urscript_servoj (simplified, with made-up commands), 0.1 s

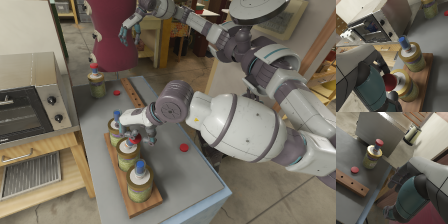R joints 135 79 -88 117 -95 70 -155, 659 -382 257, 0 -1 -100, 96 26 0, 47, tips 22 24 153, 34 91 155, 9 92 155. L joints 123 72 -84 105 93 -61 -1, 731 369 194, 0 0 -100, -83 55 0, 29, tips 24 -24 133, 24 -92 135, 9 -54 92. Torso joints 394. Camera 783 772 673, -27 -71 -64, -96 27 11
right: servoj([2.3644, 1.3840, -1.5353, 2.0490, -1.6602, 1.2193, -2.7063])
right: rq_move(154)
right: set_thumb([0.022, 0.024, 0.153])
right: set_index([0.034, 0.091, 0.155])
right: set_middle([0.009, 0.092, 0.155])
left: servoj([2.1511, 1.2623, -1.4596, 1.8299, 1.6304, -1.0731, -0.0158])
left: rq_move(194)
left: set_thumb([0.024, -0.024, 0.133])
left: set_index([0.024, -0.092, 0.135])
left: set_middle([0.009, -0.054, 0.092])
set_torso([0.394])

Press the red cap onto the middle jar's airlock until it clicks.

right: servoj([2.3639, 1.3832, -1.5356, 2.0481, -1.6603, 1.2190, -2.7064])
left: servoj([2.1493, 1.2615, -1.4611, 1.8294, 1.6302, -1.0722, -0.0163])
left: rq_move(193)
left: set_index([0.025, -0.092, 0.136])
left: set_middle([0.009, -0.054, 0.093])
